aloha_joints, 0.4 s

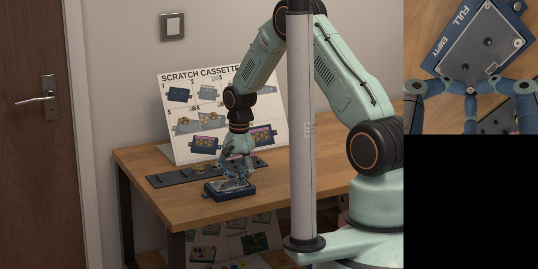R joints -17 40 97 -4 35 1, 488 157 28, 2 1 -100, 95 31 2, 15, tips 0 -16 133, 14 7 133, -14 8 133. Torso joints 268. Camera -1219 729 879, 90 -24 -37, -27 -96 -2
[-0.294, 0.690, 1.689, -0.062, 0.607, 0.025, 0.11, 0.000, -0.016, 0.133, 0.014, 0.007, 0.133, -0.014, 0.008, 0.133, 0.268]

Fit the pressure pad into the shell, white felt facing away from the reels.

[-0.289, 0.679, 1.685, -0.059, 0.622, 0.000, 0.12, 0.000, -0.016, 0.132, 0.015, 0.008, 0.133, -0.014, 0.008, 0.133, 0.268]
